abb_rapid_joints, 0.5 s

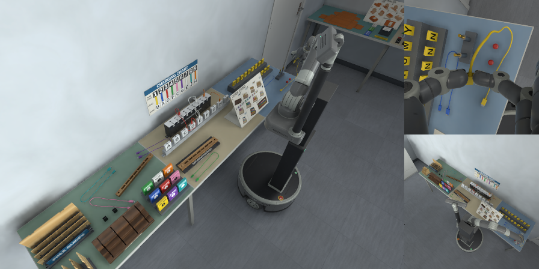R joints 90 38 18 84 1 41 78, 293 -698 257, 38 -32 -87, -93 -14 -35, 5, tips 0 -17 158, 30 103 173, 0 11 161, -30 106 172. Torso joints 798. Base. Camera -186 1324 1442, 40 -51 -76, -79 -61 0
MoveAbsJ [90.3,38.4,18.0,84.0,0.7,41.4,78.4], vmax, fine, tool0;
g_MoveTo 5.3;
Set_thumb [0.0,-17.1,157.9];
Set_index [30.3,102.9,173.4];
Set_middle [0.0,11.5,160.7];
Set_ring [-30.3,105.8,171.7];
Set_torso [798.2];
Set_base [0.0,0.0,0.0];

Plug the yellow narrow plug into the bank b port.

MoveAbsJ [93.8,18.5,21.0,108.9,14.5,16.0,85.0], vmax, fine, tool0;
g_MoveTo 0.0;
Set_thumb [0.0,-11.1,154.9];
Set_index [30.3,107.2,170.3];
Set_middle [0.0,2.6,155.7];
Set_ring [-30.3,107.7,170.8];
Set_base [-0.1,0.0,0.0];
